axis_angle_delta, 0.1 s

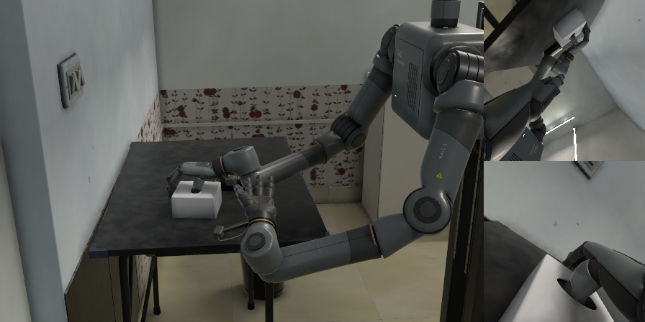R 720 -141 42, 53 -7 -84, 83 -15 54, 14, tips 17 32 121, 25 62 124, 6 62 123, -14 64 120. L 519 145 231, 0 -47 88, 10 88 47, 28, tips 58 -103 74, 33 -143 96, 6 -153 101, -22 -144 97. Camera 575 1397 691, -2 -94 -34, -100 3 -2

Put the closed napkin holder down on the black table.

right position: -0.2 0.1 0.1; rotation: -0.02 1.00 0.00 5.3; gripper: 5.6; thumb: 0.0 -2.8 0.1; index: 0.2 2.0 0.0; middle: 0.0 1.8 0.1; ring: -0.1 1.4 0.1
left position: 0.0 0.0 0.0; rotation: 0.39 -0.44 0.81 0.1; gripper: 2.8; thumb: 0.1 0.0 0.0; index: 0.0 0.0 -0.1; middle: 0.0 0.0 0.0; ring: 0.0 0.1 0.0
